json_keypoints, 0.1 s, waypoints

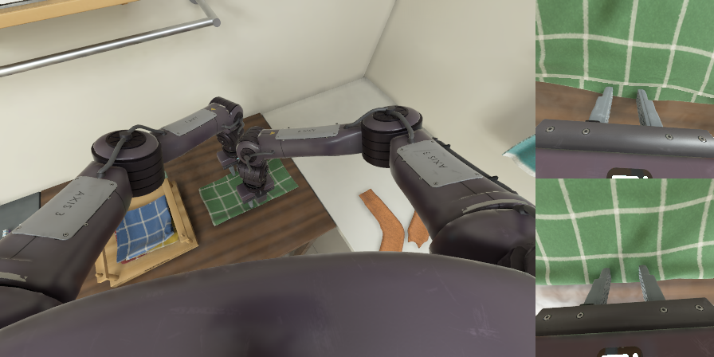R 435 -15 800, -1 -1 -100, 36 -93 0, 40. L 572 41 797, 0 0 -100, -37 93 0, 34. Base. Head -8 60. Camera 123 -9 1499, 49 -7 -87, -14 -99 0
{"right": {"points": [435.8, -14.8, 919.7, 424.3, 12.4, 799.6, 446.0, -43.2, 799.8]}, "left": {"points": [571.6, 40.9, 917.3, 561.9, 65.6, 797.3, 581.9, 15.7, 797.4]}, "base": [0.0, 0.0, 0.000], "head": [-0.138, 1.049]}

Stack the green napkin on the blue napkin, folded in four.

{"right": {"points": [435.4, -15.4, 916.4, 424.0, 11.9, 796.3, 445.7, -43.8, 796.5]}, "left": {"points": [570.9, 41.1, 913.5, 561.2, 65.5, 793.4, 581.7, 15.8, 793.7]}, "base": [0.0, -0.1, -0.001], "head": [-0.138, 1.045]}
